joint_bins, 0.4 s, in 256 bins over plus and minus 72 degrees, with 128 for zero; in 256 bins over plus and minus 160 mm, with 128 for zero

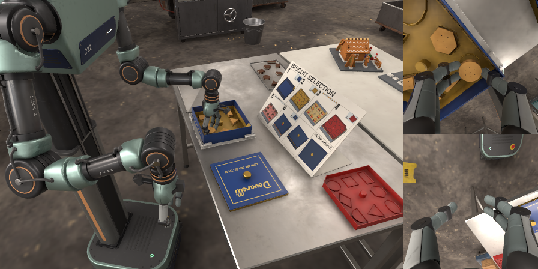R joints -1 27 113 29 -110 -79, 402 -341 185, 0 0 -100, 0 100 0, 50, tips 0 -34 145, 12 33 146, -12 33 146. L joints 3 -7 88 -2 -93 70, 426 176 51, -3 -8 -100, -34 -94 9, 36, tips 0 27 145, 12 -27 146, -12 -26 146. Torso joints 936. Base. Camera 584 -742 822, -16 74 -65, 98 18 -4

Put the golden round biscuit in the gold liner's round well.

128 128 128 128 128 128 100 128 128 128 128 128 128 128 128 128 129 130 122 132 134 129 44 128 128 128 128 128 128 128 128 128 128 128 128 128
